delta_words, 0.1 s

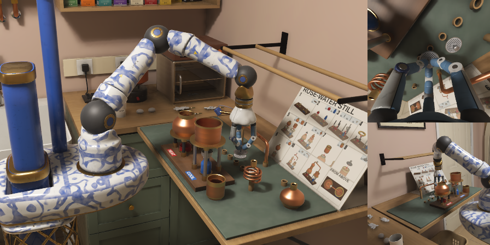R 219 618 1291, 2 100 0, 80 -1 60, 7, tips 0 -10 146, 11 6 146, -10 6 147. Base. Camera 708, 1 38 92, 100 -3 0

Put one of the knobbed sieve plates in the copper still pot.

R left 38 up 36 away 13 tipaway 0 close 7t500512494i484490490m516490490 B500500500
